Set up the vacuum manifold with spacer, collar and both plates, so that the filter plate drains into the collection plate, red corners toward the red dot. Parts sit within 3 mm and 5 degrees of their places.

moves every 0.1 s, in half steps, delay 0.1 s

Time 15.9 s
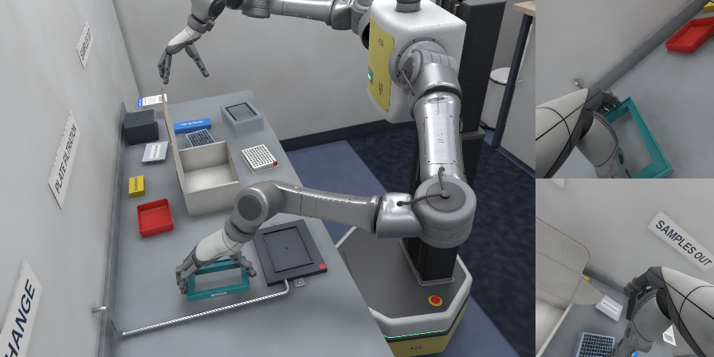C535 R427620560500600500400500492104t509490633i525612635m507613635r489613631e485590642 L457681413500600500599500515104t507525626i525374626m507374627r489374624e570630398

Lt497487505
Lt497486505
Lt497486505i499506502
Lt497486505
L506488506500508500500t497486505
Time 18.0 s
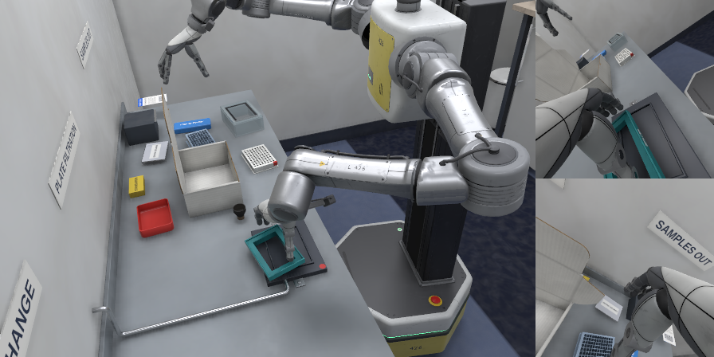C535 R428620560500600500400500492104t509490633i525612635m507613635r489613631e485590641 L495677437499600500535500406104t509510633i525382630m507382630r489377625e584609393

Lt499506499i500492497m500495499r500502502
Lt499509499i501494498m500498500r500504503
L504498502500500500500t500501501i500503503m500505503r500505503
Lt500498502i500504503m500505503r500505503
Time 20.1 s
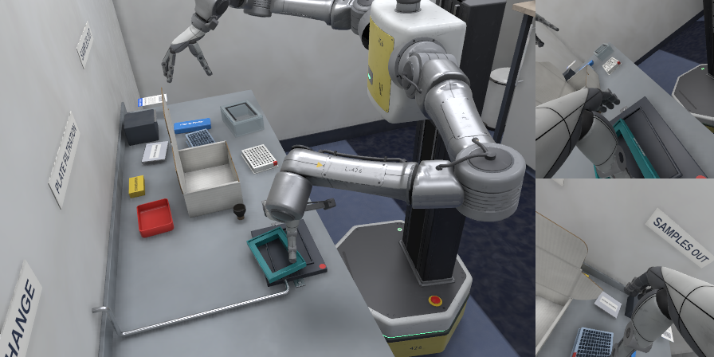C535 R433620567500600500400500492104t509490633i525612635m507613635r489613631e490590652 L497675438500600500524500403104t506531622i525368622m507367622r489367618e583608393

R571498597
R567498593 L500500500
R556500577
R545498560
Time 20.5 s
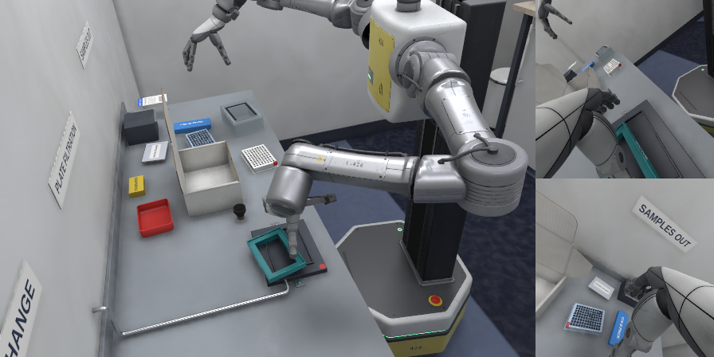C535 R446620586499600500400499492104t509490633i525612635m507613635r489613631e503589670 L497675439500600500524500403104t506531622i525368622m507367622r489367618e583609393

R526498535
hold
R502500502
hold
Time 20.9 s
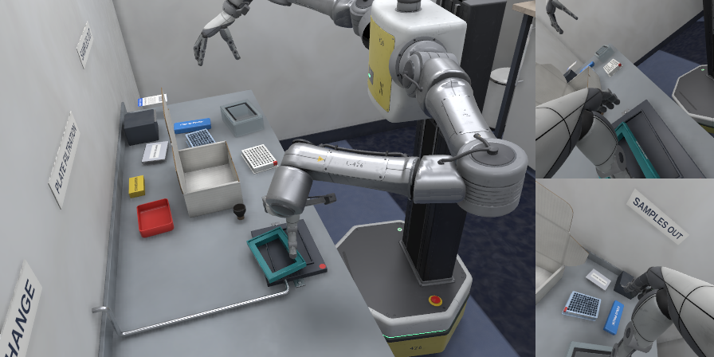C535 R450620592500600500400500492104t509490633i525612635m507613635r489613631e507589674 L497674439500600500524500403104t506531622i525368622m507367622r489367618e583609393

hold
hold
R504498504
R504496504
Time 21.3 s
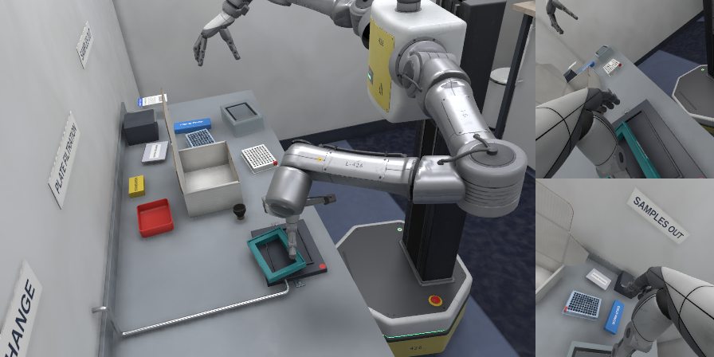C535 R450620592500600500400500492104t509490633i525612635m507613635r489613631e507589674 L497675439500600500524500403104t506531622i525368622m507367622r489367618e583609393

hold
hold
hold
B499500503
B494501513
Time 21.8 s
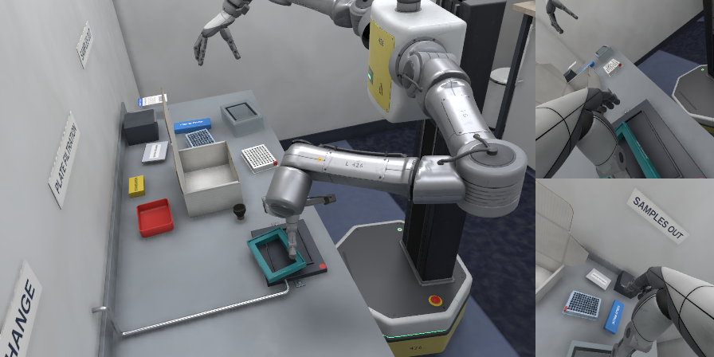C535 R450620592500600500400500491104t509490633i525612635m507613635r489613631e507588674 L497675439500600500524500403104t506531622i525368622m507367622r489367618e583609393

B487503528
B479505544
R510494498 B473506557
B468506567
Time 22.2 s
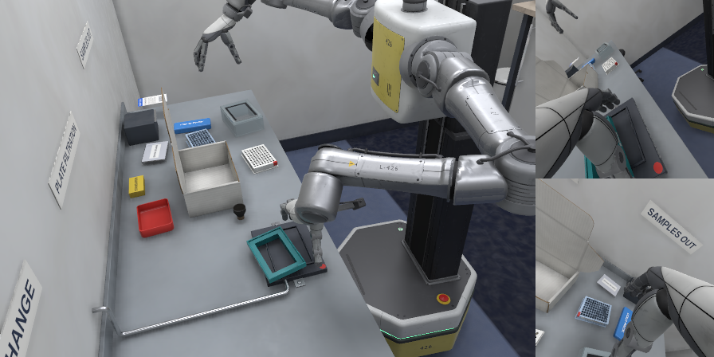C535 R454620574500600500402500480104t509490633i525612635m507613635r489613631e501588662 L518674427500600500535500406104t506531622i525368622m507367622r489367618e609608391

B465506573
B463506576
B464506575
B467506569
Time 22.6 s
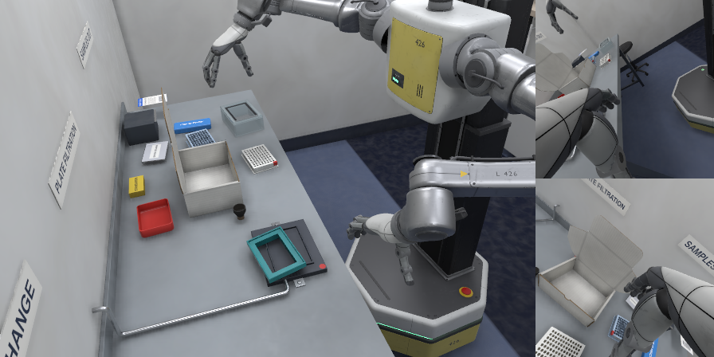C535 R467619542500600500408500460104t509490633i525612635m507613635r489613631e495588638 L561675411500600500554500416104t506531622i525368622m507367622r489367618e657608395

B472506559
B478505547
B485503533
B493501516
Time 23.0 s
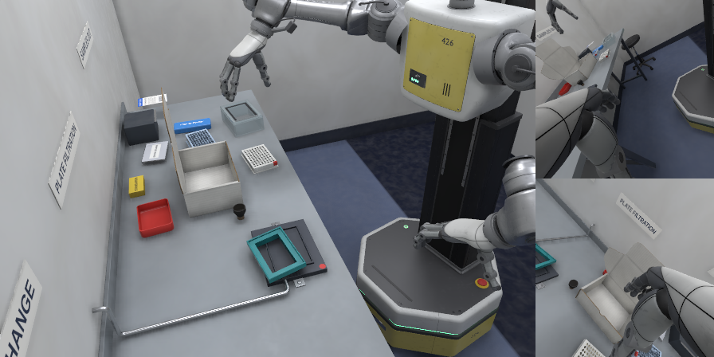C535 R480619522500600500415500448104t509490633i525612635m507613635r489613631e493589621 L590675406499600500565501424104t506531622i525368622m507367622r489367618e687609404

hold
hold
hold
hold
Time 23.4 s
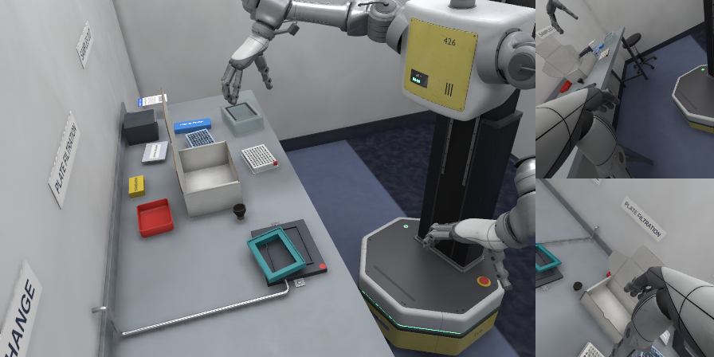C535 R479620521500600500415500447104t509490633i525612635m507613635r489613631e493588620 L591675406500600500565500424104t506531622i525368622m507367622r489367618e689609404

hold
hold
hold
hold
